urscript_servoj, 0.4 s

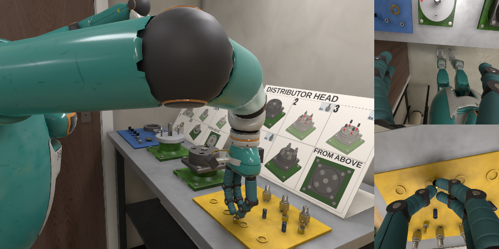R joints 91 76 -88 99 97 -73 -41, 476 -311 41, 1 1 -100, 12 99 1, 0, tips 0 -8 146, 12 7 147, -12 6 147. L joints 110 64 -66 100 -68 104 -26, 432 173 275, 0 0 -100, 0 -100 0, 126, tips 0 75 145, 12 -74 147, -12 -74 147. Torso joints 475. Base. Camera 109 -726 355, 48 85 -23, 87 -49 2
servoj([1.5913, 1.3217, -1.5319, 1.7365, 1.7009, -1.2822, -0.7164]) # right
rq_move(255) # right
set_thumb([0.000, -0.008, 0.146]) # right
set_index([0.012, 0.007, 0.147]) # right
set_middle([-0.012, 0.006, 0.147]) # right
servoj([1.9193, 1.1234, -1.1569, 1.7370, -1.1867, 1.8217, -0.4602]) # left
rq_move(0) # left
set_thumb([0.000, 0.075, 0.145]) # left
set_index([0.012, -0.074, 0.147]) # left
set_middle([-0.012, -0.074, 0.147]) # left
set_torso([0.475])
set_base([0.000, 0.000, 0.0000])

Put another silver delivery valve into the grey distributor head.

servoj([1.6036, 1.3293, -1.5232, 1.7397, 1.7111, -1.3005, -0.7182]) # right
set_thumb([0.000, -0.003, 0.144]) # right
set_index([0.012, 0.003, 0.145]) # right
set_middle([-0.012, 0.005, 0.145]) # right
